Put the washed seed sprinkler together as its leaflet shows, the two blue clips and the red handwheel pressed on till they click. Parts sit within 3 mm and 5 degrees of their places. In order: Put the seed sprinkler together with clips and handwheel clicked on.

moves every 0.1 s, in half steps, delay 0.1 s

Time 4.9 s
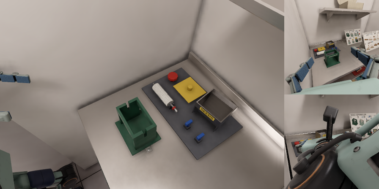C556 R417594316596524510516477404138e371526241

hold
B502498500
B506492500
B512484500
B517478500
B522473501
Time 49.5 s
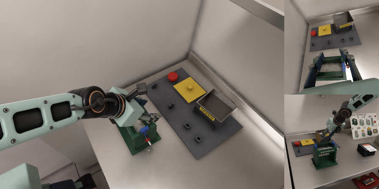C556 R504632325548578539562500422064e426527240

R541518584508474492500e591534516
R546520596508472492500e595542524
R548516598510472492500e595550524
R546514596510472492500e594560519
R546518596512472493500e599574514
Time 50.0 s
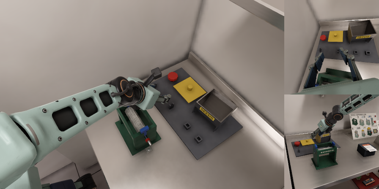C556 R516637350542572555580500440064e456542245

R548524596512472493500e605594508
R549530595512472493500
R545536592512472493500
R544544587514474495500
R538554571511482497500
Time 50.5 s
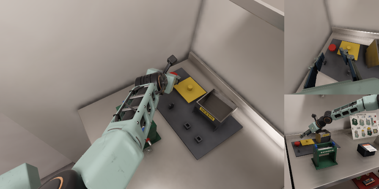C556 R527645374530566569592500461064e479567247

R529558557509488496500
R517548539
R511538523
R505518512502500499500
R505504503
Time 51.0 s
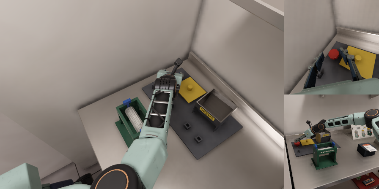C556 R533659388523561576596500471064e489591255

hold
hold
R500500500
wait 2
R503516505500498500500e507528498
R506530510e513556497
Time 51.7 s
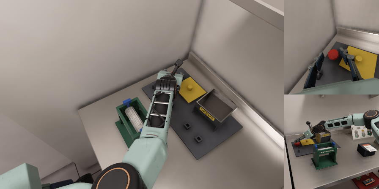C556 R534660388523561576596500471064e489591255

R508536510e512558503
R505532512e506546508
R503528513e504540509
R503524513e502538507
R502514507e501526502
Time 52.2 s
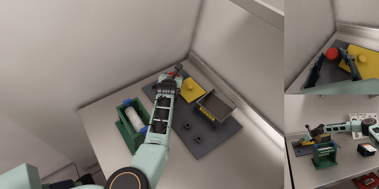C556 R535668391522561576596500472064e492605257

R501504502e500512498
hold
hold
hold
R500500500500500500474
hold
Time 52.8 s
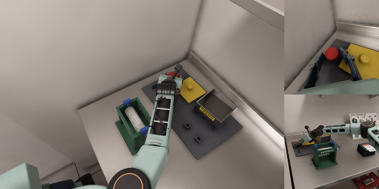C556 R535670392523561576596500471064e492609257

hold
hold
hold
hold
hold
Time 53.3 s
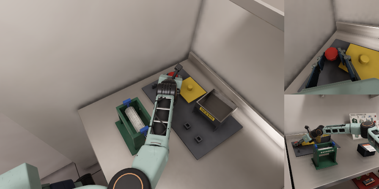C556 R535670392523561576596500471050e492609257

hold
R497476497500502500500
R494454490497506503500
R488458472489514510500
R482478456484522517500
R483488451483528518500e488442489
